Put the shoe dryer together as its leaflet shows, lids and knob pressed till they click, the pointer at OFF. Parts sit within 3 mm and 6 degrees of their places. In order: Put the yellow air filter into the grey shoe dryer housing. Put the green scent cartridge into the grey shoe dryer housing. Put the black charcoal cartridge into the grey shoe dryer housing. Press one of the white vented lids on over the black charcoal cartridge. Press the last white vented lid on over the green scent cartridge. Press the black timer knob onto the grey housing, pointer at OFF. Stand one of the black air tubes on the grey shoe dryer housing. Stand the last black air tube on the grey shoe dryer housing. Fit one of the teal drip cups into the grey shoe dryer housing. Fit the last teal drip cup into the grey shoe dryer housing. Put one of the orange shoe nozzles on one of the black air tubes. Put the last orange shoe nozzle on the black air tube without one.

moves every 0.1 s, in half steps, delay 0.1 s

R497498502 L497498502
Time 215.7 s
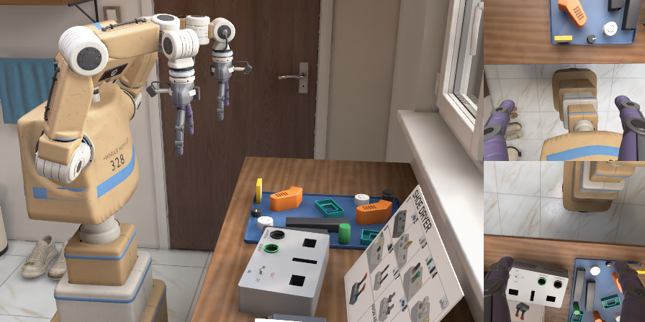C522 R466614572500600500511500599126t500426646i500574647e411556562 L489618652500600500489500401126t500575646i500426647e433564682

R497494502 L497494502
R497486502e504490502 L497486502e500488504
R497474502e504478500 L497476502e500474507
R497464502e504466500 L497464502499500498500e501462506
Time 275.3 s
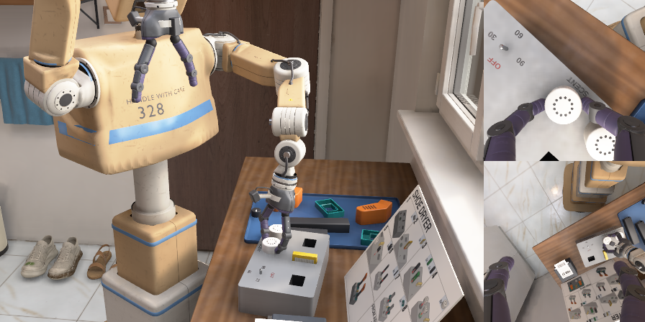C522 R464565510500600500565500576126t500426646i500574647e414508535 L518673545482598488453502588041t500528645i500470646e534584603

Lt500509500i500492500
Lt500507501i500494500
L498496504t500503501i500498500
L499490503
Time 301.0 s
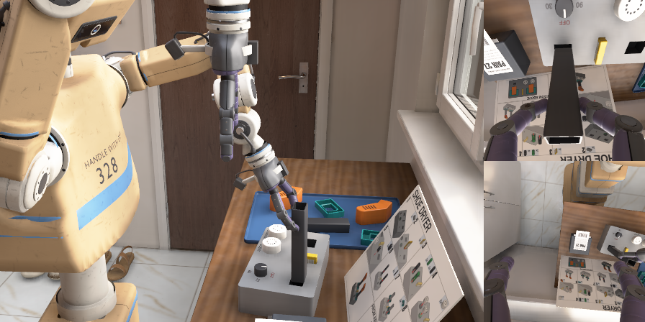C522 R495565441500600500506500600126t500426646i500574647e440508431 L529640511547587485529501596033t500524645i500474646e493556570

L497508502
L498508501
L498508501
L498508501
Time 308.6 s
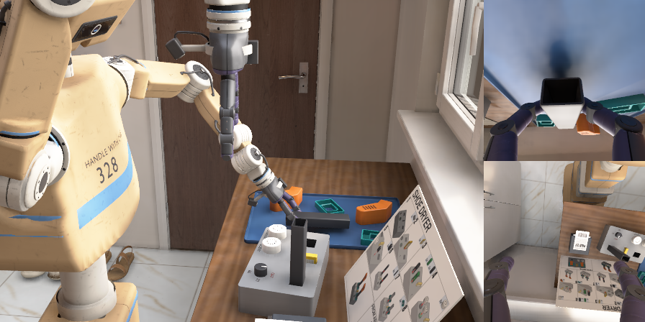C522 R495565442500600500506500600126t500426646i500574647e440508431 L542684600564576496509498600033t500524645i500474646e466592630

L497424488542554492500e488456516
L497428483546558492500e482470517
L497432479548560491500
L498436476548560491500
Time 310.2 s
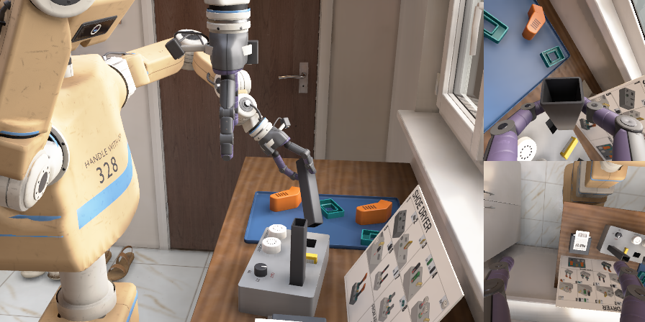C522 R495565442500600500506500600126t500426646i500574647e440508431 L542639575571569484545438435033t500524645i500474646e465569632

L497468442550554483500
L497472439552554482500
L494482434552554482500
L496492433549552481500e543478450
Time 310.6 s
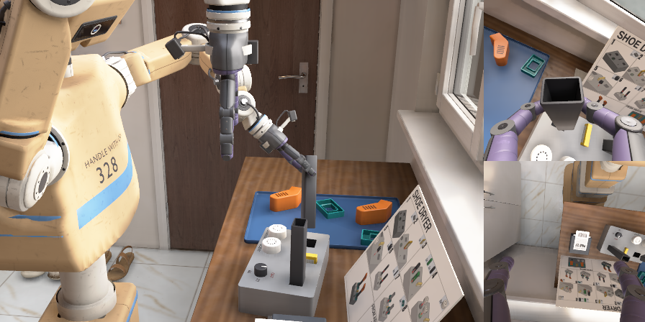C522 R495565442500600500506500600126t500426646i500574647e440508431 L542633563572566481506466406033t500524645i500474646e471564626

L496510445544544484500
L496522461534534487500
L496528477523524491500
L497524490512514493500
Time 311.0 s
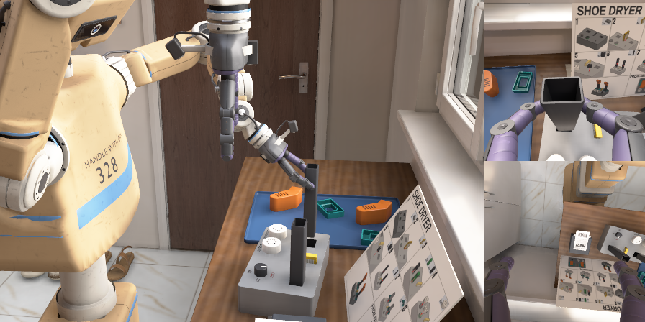C522 R495565441500600500506500600126t500426646i500574647e440508431 L542637552573565478475496403033t500524645i500474646e479562617

L496512498
hold
hold
hold
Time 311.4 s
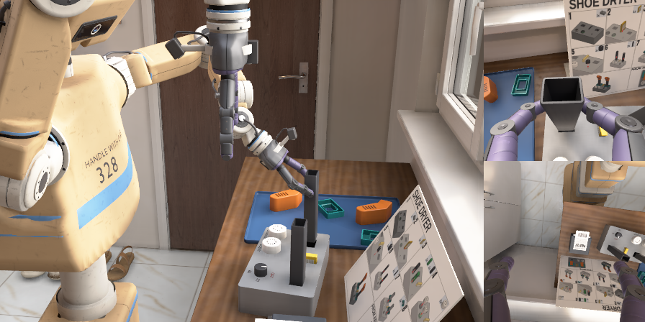C522 R495565442500600500506500600126t500426646i500574647e440508431 L542639552574564478471500404033t500524645i500474646e480565616

hold
hold
L497496495
hold
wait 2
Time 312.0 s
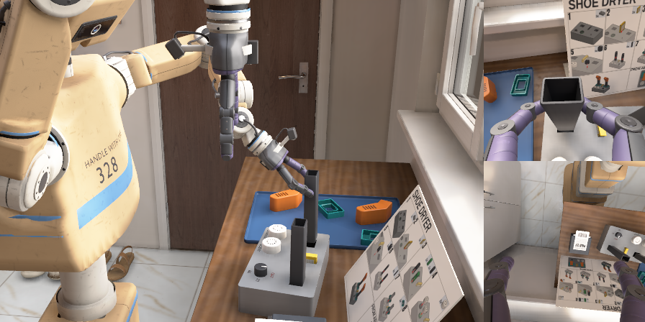C522 R495565442500600500506500600126t500426646i500574647e440508431 L542639551574564477471499404033t500524645i500474646e480565616

L499500498
L499504498502500499500
L499506498
L497508499
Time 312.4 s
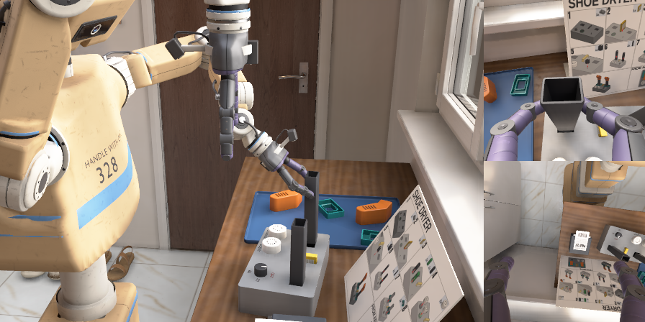C522 R495565442500600500506500600126t500426646i500574647e440508431 L542640551574564478471500404033t500524645i500474646e481565616

L497508499
L497510499
L497508499
L497508499
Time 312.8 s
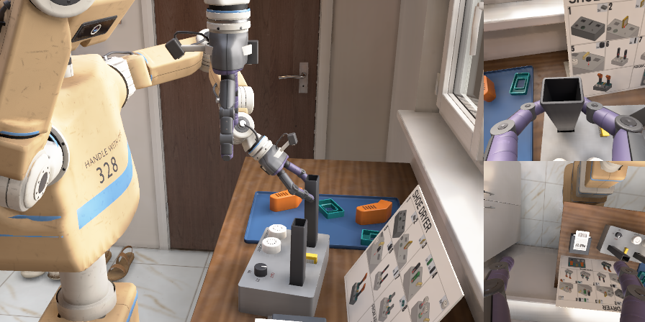C522 R495565442500600500506500600126t500426646i500574647e440508431 L542643551574564478471500404033t500524645i500475646e481567616

L497496499
L497496499
hold
hold
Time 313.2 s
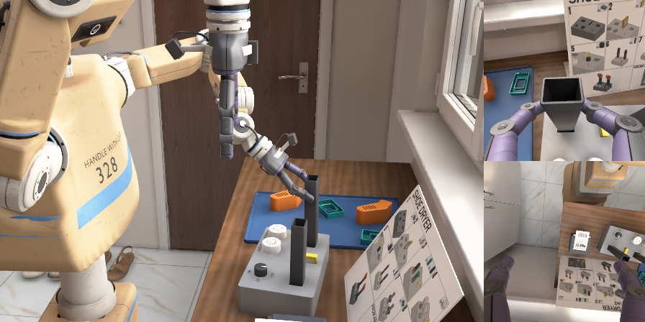C522 R495565442500600500506500600126t500426646i500574647e440508431 L542643551574564478471500404033t500524645i500474646e481567616

hold
hold
L497496499
L497484499499500498500
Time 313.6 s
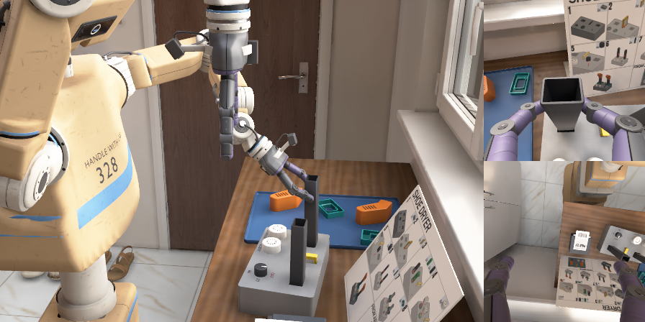C522 R495565442500600500506500600126t500426646i500574647e440508431 L542643551574564478471500404033t500524645i500474646e481567616

L496474498
L496478498
hold
hold
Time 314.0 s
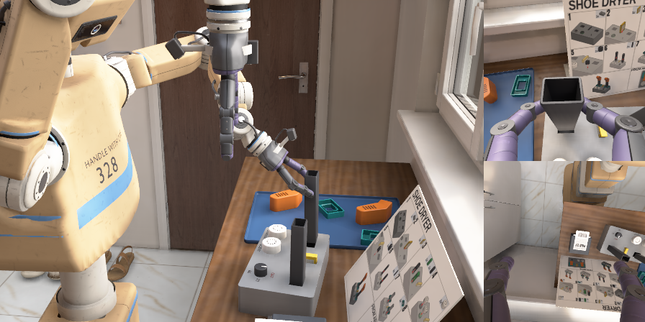C522 R495565442500600500506500600126t500426646i500574647e440508431 L542639551574563478471500404033t500524645i500474646e480566616

hold
L499498498501500502500
L499502498502500503500
L499506498502500503500
L497508499
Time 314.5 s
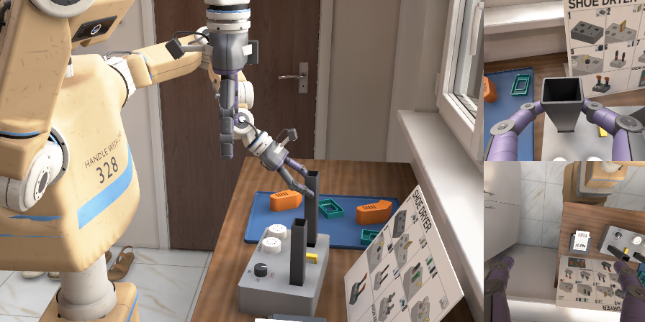C522 R495565442500600500506500600126t500426646i500574647e440508431 L542640551573564478471500404033t500524645i500474646e481565616

L496508498501500502500
L497510499
L497510499
L497508499
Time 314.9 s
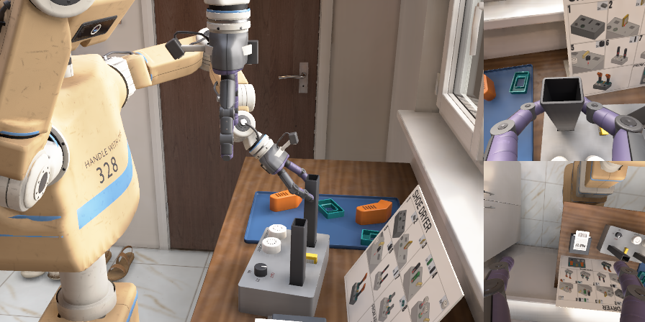C522 R495565442500600500506500600126t500426646i500574647e440508431 L542643551572566478471500404033t500524645i500474646e481567615

L497508499
L497508499
L496508498
L498508497
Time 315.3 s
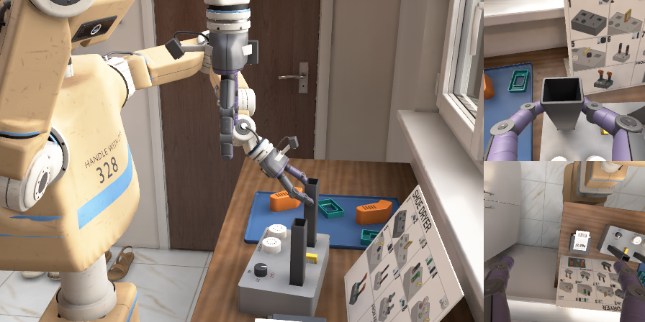C522 R495565442500600500506500600126t500426646i500574647e440508431 L542645551572566478471500404033t500524645i500474646e481568615

L499508498
L497508499
L496508498
L496508498
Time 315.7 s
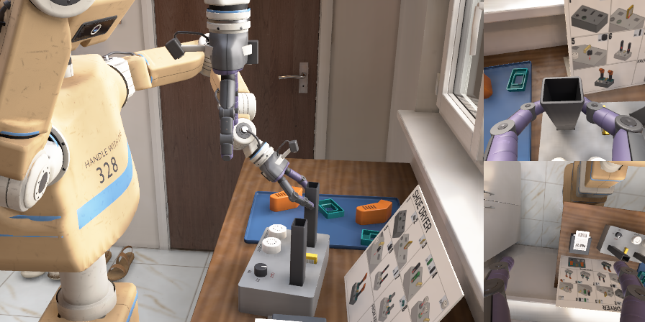C522 R495565442500600500506500600126t500426646i500574647e440508431 L542648551572566478471500404033t500524645i500474646e482570615

L497508499
L497508499
L497506499
hold
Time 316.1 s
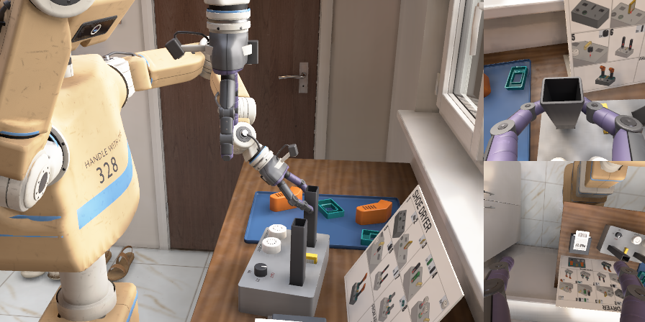C522 R495565442500600500506500600126t500426646i500574647e440508431 L542650551572566478471500404033t500524645i500474646e482572615

hold
Lt500479492i500533486
Lt500493498i500512497
Lt500501500i500499500
Lt500503500i500497500
Lt500504500i500495500
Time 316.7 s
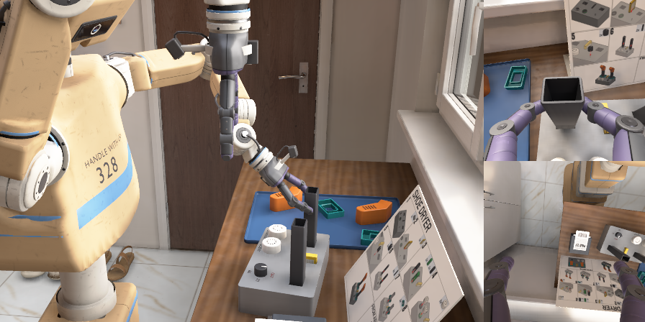C522 R495565442500600500506500600126t500426646i500574647e440508431 L542651551572565478471500404036t500526645i500473646e482572615

Lt500508500i500493500
hold
Li500496500
L496494498
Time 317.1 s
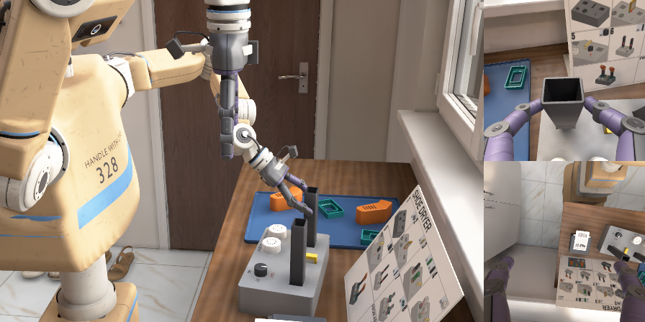C522 R495565442500600500506500600126t500426646i500574647e440508431 L542651551572565478471500404050t500534645i500467646e482572615

L491480501
L482462506t500507501i500494501
L472436516500494500500t500518501i500482501
L468422532499490503500t500526500i500472500e478438515
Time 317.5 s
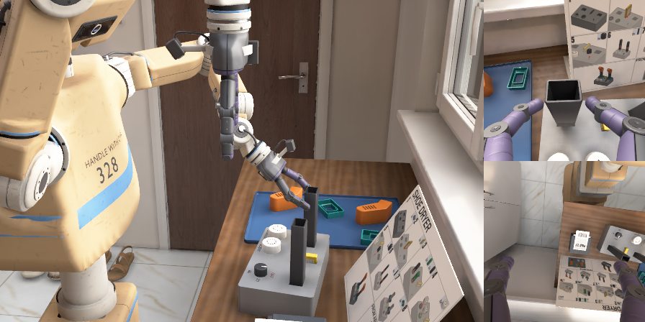C522 R495565442500600500506500600126t500426646i500574647e440508431 L540646552573565478472500404058t500538646i500463647e481570616

L475432565500486504500e458448536
L487456593500482504500t500514499e438486561
L503492609500480504500t500506500e439526565
L517520613501480506500e443532554
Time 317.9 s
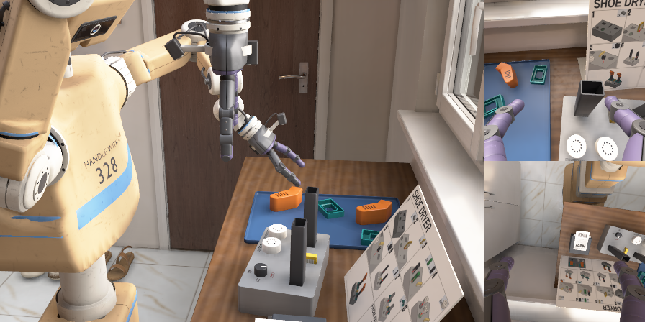C522 R494565441500600500506500600126t500426646i500574647e440508431 L536634568573567486482499402107t500562646i500438647e471562625

L525540608503478505500
L529548603502478503500
L533556597501476502500
L533562594501476502500
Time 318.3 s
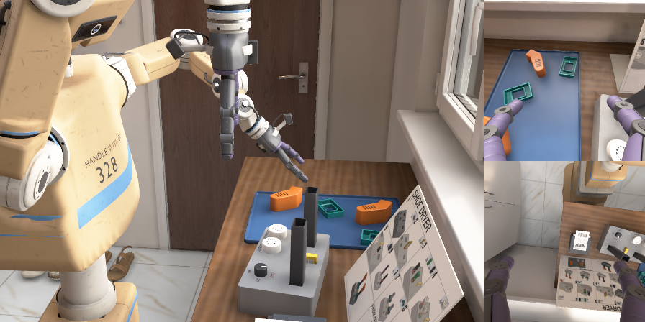C522 R495565442500600500506500600126t500426646i500574647e440508431 L541643591572570497497499400110t500564646i500437646e462569634

L533566589501478502500
L536568586500478500500
L537574580500478500500
L539578575502480499500
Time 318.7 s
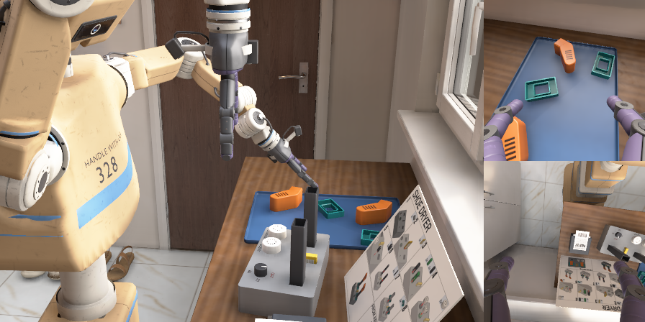C522 R495565442500600500506500600126t500426646i500574647e440508430 L549658610570571509514499401110t500564646i500437646e462576634

L539580563502482499500
L537578552502484499500
L527560531499490498500
L518542515499494498500
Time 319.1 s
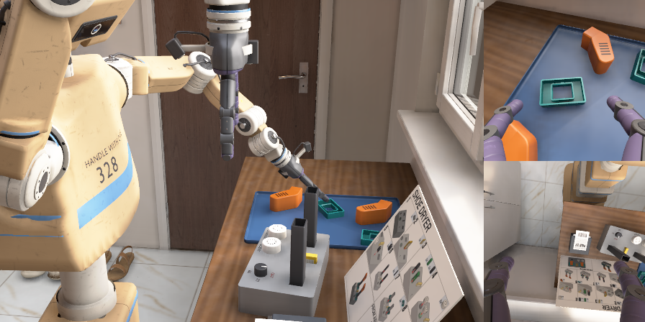C522 R495565442500600500506500600126t500426646i500574647e440508430 L557675624568571518526500403110t500564646i500437646e470585628

L506522503
hold
hold
hold
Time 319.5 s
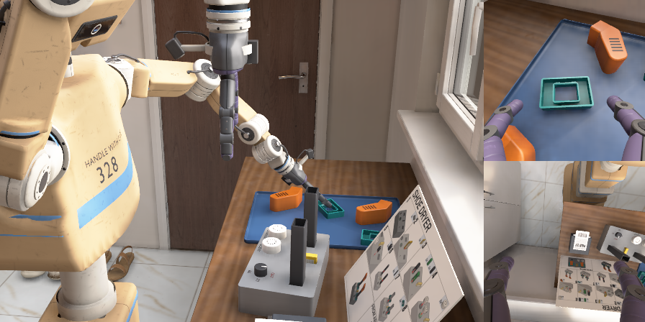C522 R495565442500600500506500600126t500426646i500574647e440508430 L559680626568571519527499404110t500564646i500437646e473589624

L507508496
L515520498502498499500
L520532498
L517536502502498499500
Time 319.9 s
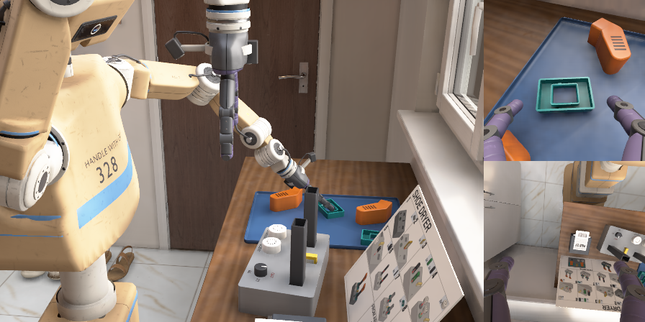C522 R495565442500600500506500600126t500426646i500574647e440508430 L562683626568571520528500404110t500564646i500437646e474592622

L513532502
L507524500t500492500i500506500
L502514499t500486500i500512500
L500506500i500513500
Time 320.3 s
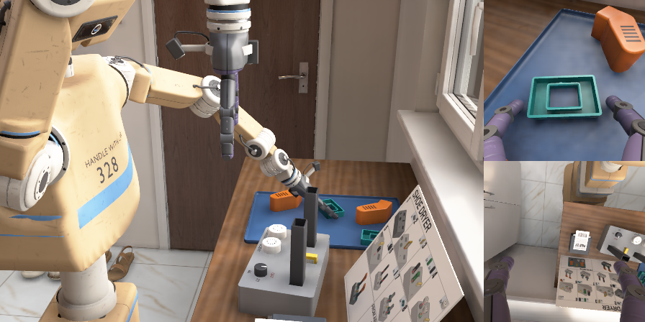C522 R495565442500600500506500600126t500426646i500574647e440508430 L565690626568571520529500404103t500560646i500440646e477599615

Li500511500
Lt500502500i500501500
Lt500496501i500518500
Lt500482501i500535497
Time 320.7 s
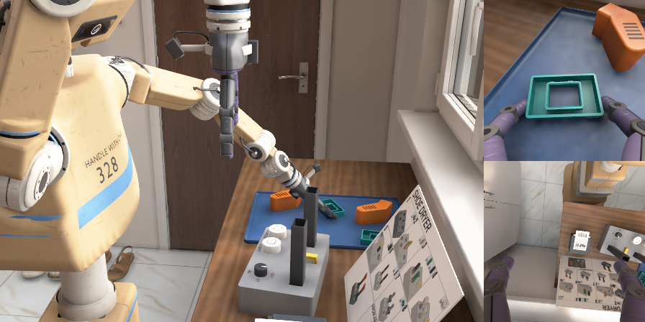C522 R495565442500600500506500600126t500426646i500574647e440508430 L565691626568570520529500404090t500554646i500447646e478600614

L498492497t500470498i500546491
L498474497t500469498i500542492
L498450497t500463495i500546488
L495422491501504502500
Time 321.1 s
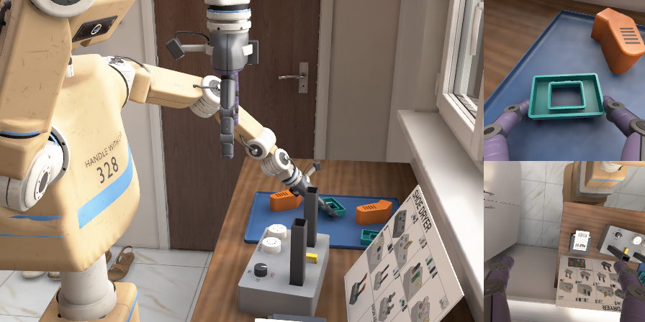C522 R495565442500600500506500600126t500426646i500574647e440508430 L565688626568570520529500404085t500554647i500452647e477599615

L491398484501506502500t500467496
L487388470499510503500t500469496i500544489
L483384454499512503500t500471497i500542491
L478392439499514503500t500473498i500539493
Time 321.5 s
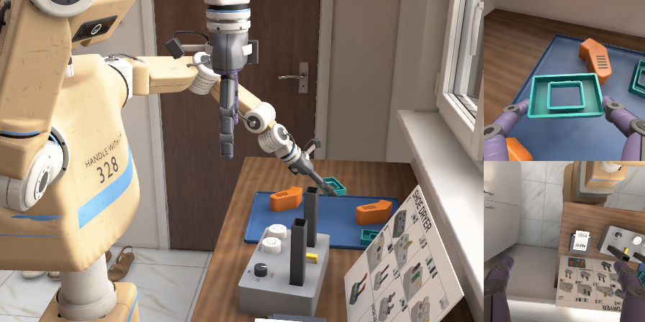C522 R495565442500600500506500600126t500426646i500574647e440508430 L563668622568571517524500403085t500553646i500452647e474584624

L476398426501514502500t500475499i500536494
L471412418501514502500t500476499i500534495
L468418408499514503500t500477499i500533495
L466428402499514503500
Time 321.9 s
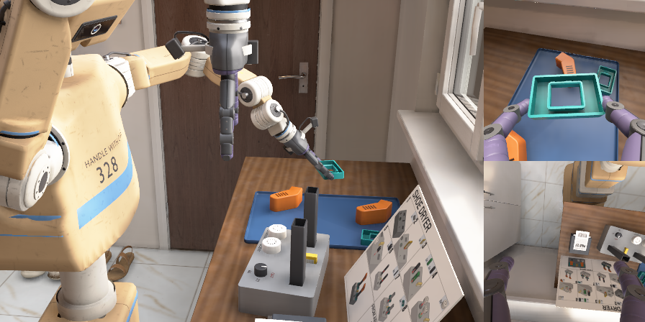C522 R495565442500600500506500600126t500426646i500574647e440508430 L558648606569571510514501401085t500554646i500452647e469573629

L465434395498516501500
L463442392499516503500
L462448390501516502500
L461456389501516502500i500535494e540460449
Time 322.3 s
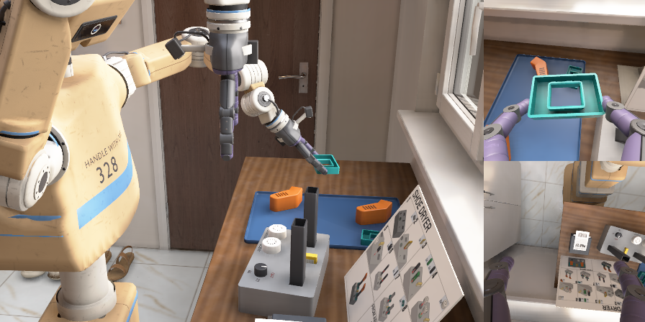C522 R495565442500600500506500600126t500426646i500574647e440508431 L551636585570572502502500400085t500554646i500451647e471566626

L459460385500516500500e542458441
L459466385498516501500e543464434
L458472383498516501500e542464425
L458478383500514500500e543470415
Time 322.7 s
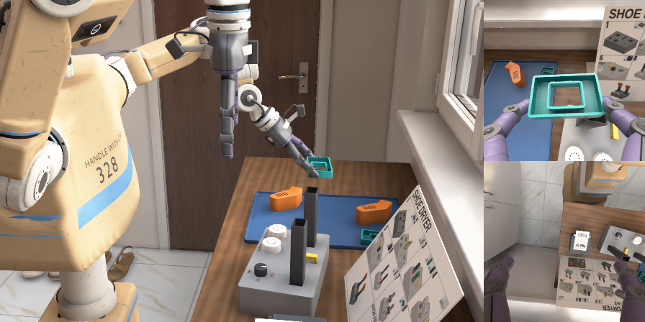C522 R495565442500600500506500600126t500426646i500574647e440508431 L543628561569572493491500400085t500554646i500451647e479558615

L457482382500514500500e541472403
L457488382500514500500e535476397
L457494382500514500500e529482391
L458504383500514500500e519478385
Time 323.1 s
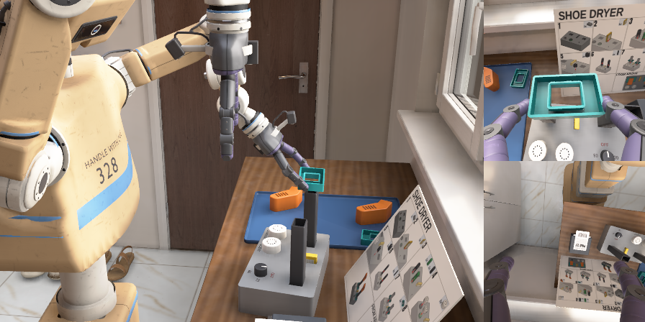C522 R495565441500600500506500600126t500426646i500574647e440508431 L535626536569571486481500402085t500554646i500451647e487552596

L459516390500514500500e510484386
L467524411499510498500
L474530434499508498500
L484530465
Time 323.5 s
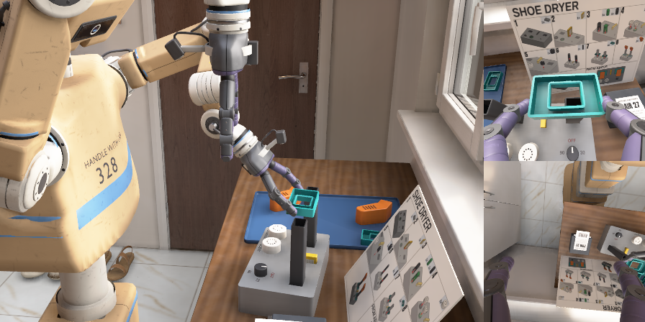C522 R494565441500600500506500600126t500426646i500574647e440508431 L528630515568571481473500404085t500554646i500452647e491549572

L491526484
L494514497
hold
hold
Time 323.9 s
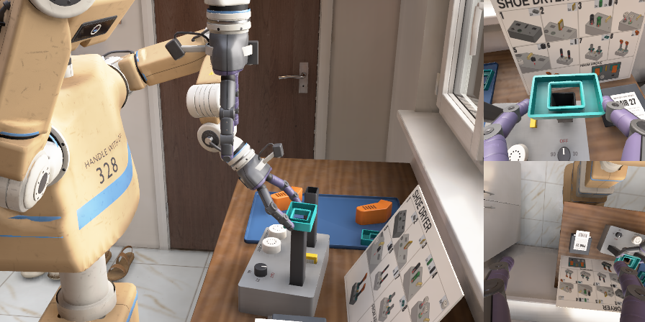C522 R495565441500600500506500600126t500426646i500574647e440508431 L527635511568571480471500404085t500554646i500451647e492553566

hold
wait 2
L498498504
hold
L498498504
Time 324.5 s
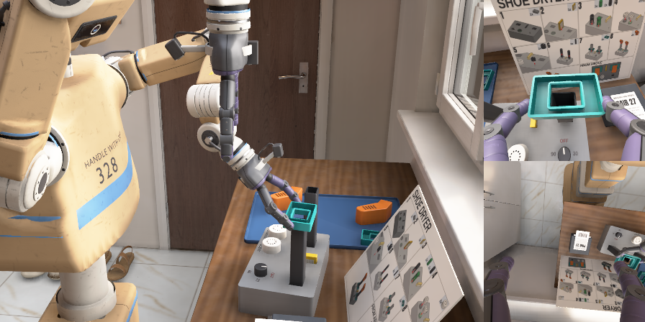C522 R495565441500600500506500600126t500426646i500574647e440508431 L527635511568571480471500404085t500554646i500451647e492553566

hold
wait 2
L497500502
L494502506500502496500
L494506506
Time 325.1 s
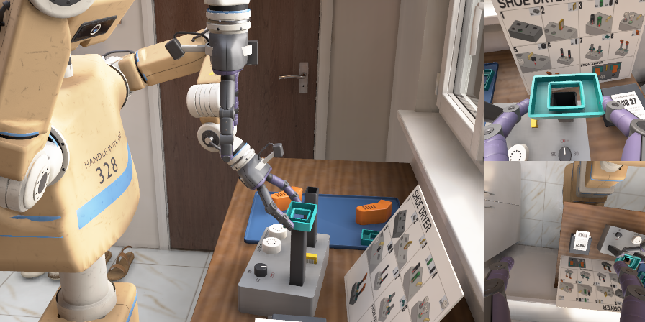C522 R495565441500600500506500600126t500426646i500574647e440508431 L527635512568571480471500404085t500554646i500451647e492553567

L496506505
L497508502
L497508502
L498506501
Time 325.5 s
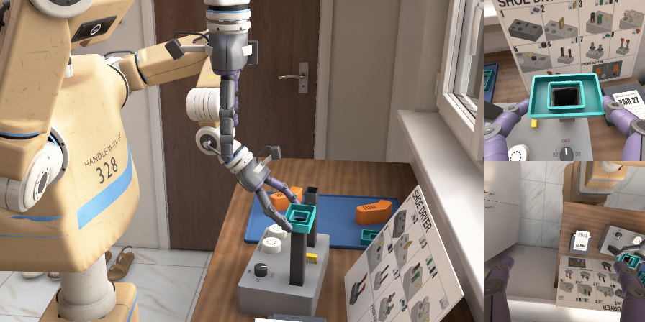C522 R495565441500600500506500600126t500426646i500574647e440508431 L526637512569570479470501404085t500554646i500451647e492555567

L498506501
L496508500
L496508500
hold
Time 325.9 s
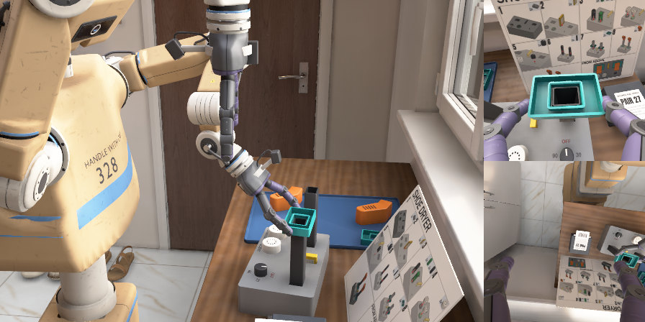C522 R495565441500600500506500600126t500426646i500574647e440508431 L526639512569570479470501404085t500554646i500451647e493557566

L498500501
hold
hold
hold
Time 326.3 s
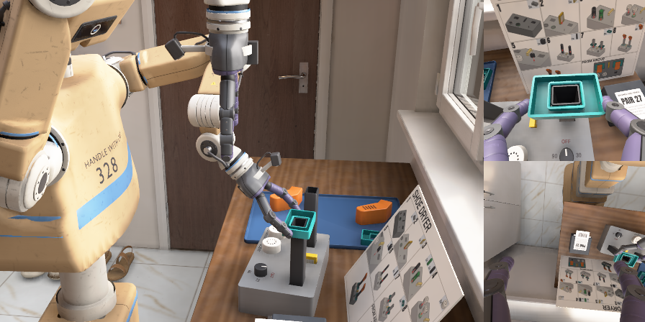C522 R495565441500600500506500600126t500426646i500574647e440508431 L527640512569570479470501404085t500554646i500451647e493558566

L496528500
L496558500499500498500
L498570501
L498568501
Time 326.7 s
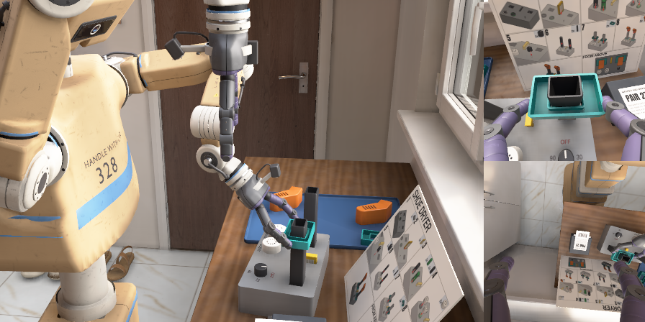C522 R495565441500600500506500600126t500426646i500574647e440508431 L527648512569569479471501404085t500554646i500451647e494563565

L497570502
L497570502e501552495
L496570500
L496564500e500550504
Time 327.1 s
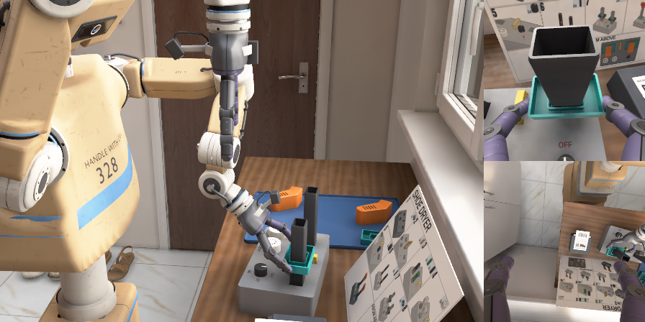C522 R495565441500600500506500600126t500426646i500574647e440508431 L527664512569569479471501404085t500554646i500451647e495575564

L497544502e499544514
L497522502e499528514
L497512502
L496508500
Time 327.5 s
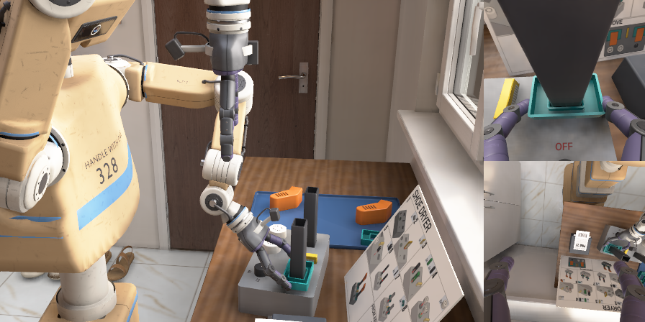C522 R495565441500600500506500600126t500426646i500574647e440508431 L527673512569569479471501404085t500554646i500452647e495584565

L497504499
hold
hold
hold
L498496501500498500500t500488500i500518499
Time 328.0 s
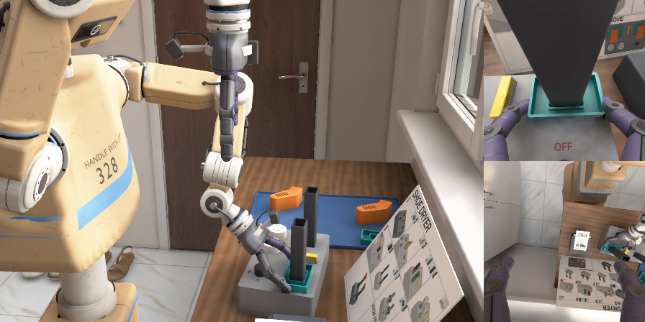C522 R495565441500600500506500600126t500426646i500574647e440508431 L527674512569569479470501404085t500554646i500451647e495585565

Lt500499500i500500501
Lt500502500i500498500
Lt500504500i500496500
Lt500509500i500490500
